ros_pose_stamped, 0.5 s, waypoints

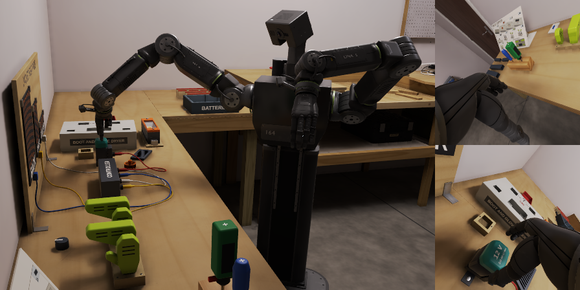R 157 -723 123, -1 1 -100, -85 -52 0, 73, tips 12 -3 104, 19 83 106, 5 82 106, -9 34 50, -18 33 46. L 542 51 302, 0 0 -100, -100 0 0, 81, tips 13 10 103, 18 -89 104, 3 -90 105, -11 -90 102, -24 -88 86. Base. Camera 1646 107 628, -93 -22 -31, -24 97 3
right_pose: {position: {x: 0.1567, y: -0.7233, z: 0.1226}, orientation: {x: -0.872, y: 0.489, z: 0.005, w: 0.003}}
right_gripper: {position: 0.0727}
right_thumb: {thumb_x: 0.0125, thumb_y: -0.0027, thumb_z: 0.1041}
right_index: {index_x: 0.0194, index_y: 0.0830, index_z: 0.1056}
right_middle: {middle_x: 0.0047, middle_y: 0.0822, middle_z: 0.1057}
right_ring: {ring_x: -0.0087, ring_y: 0.0344, ring_z: 0.0501}
right_little: {little_x: -0.0179, little_y: 0.0333, little_z: 0.0457}
left_pose: {position: {x: 0.5423, y: 0.0510, z: 0.3025}, orientation: {x: 0.708, y: -0.707, z: -0.002, w: 0.000}}
left_gripper: {position: 0.0806}
left_thumb: {thumb_x: 0.0126, thumb_y: 0.0103, thumb_z: 0.1033}
left_index: {index_x: 0.0177, index_y: -0.0891, index_z: 0.1042}
left_middle: {middle_x: 0.0033, middle_y: -0.0896, middle_z: 0.1052}
left_ring: {ring_x: -0.0105, ring_y: -0.0901, ring_z: 0.1021}
left_little: {little_x: -0.0236, little_y: -0.0879, little_z: 0.0857}
base: {forward: 0.0000, left: 0.0000, turn_left: 0.000}

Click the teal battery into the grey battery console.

right_pose: {position: {x: 0.1439, y: -0.6515, z: 0.1984}, orientation: {x: -0.872, y: 0.489, z: 0.005, w: 0.004}}
right_gripper: {position: 0.0746}
right_thumb: {thumb_x: 0.0127, thumb_y: -0.0043, thumb_z: 0.1044}
right_index: {index_x: 0.0203, index_y: 0.0830, index_z: 0.1056}
right_middle: {middle_x: 0.0057, middle_y: 0.0832, middle_z: 0.1057}
right_ring: {ring_x: -0.0087, ring_y: 0.0338, ring_z: 0.0538}
right_little: {little_x: -0.0179, little_y: 0.0332, little_z: 0.0482}
left_pose: {position: {x: 0.5421, y: 0.0515, z: 0.3025}, orientation: {x: 0.707, y: -0.707, z: -0.002, w: 0.000}}
